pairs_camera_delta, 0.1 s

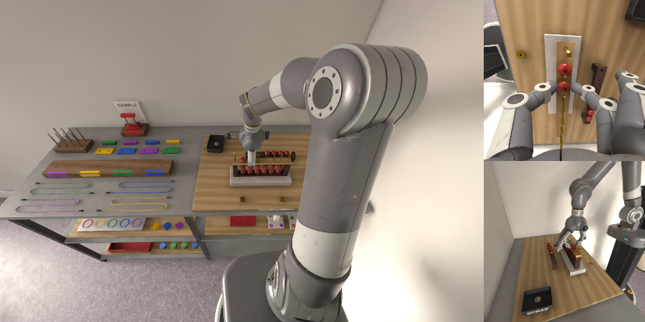R 38 -14 823, 0 61 79, -2 -79 61, 23, tips 0 -25 176, 30 100 174, 0 21 178, -30 100 175. Base. Camera 774, 0 -65 -76

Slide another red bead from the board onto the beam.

position x=+0 y=+0 z=+0 rotation rx=+0.1 ry=+0.0 rz=+0.0 grip=+4 thumb thumb_x=+0 thumb_y=-3 thumb_z=+0 index index_x=+0 index_y=+1 index_z=+0 middle middle_x=+0 middle_y=+3 middle_z=+0 ring ring_x=+0 ring_y=+0 ring_z=+0 | base forward=+0 left=+0 turn_left=+0.0
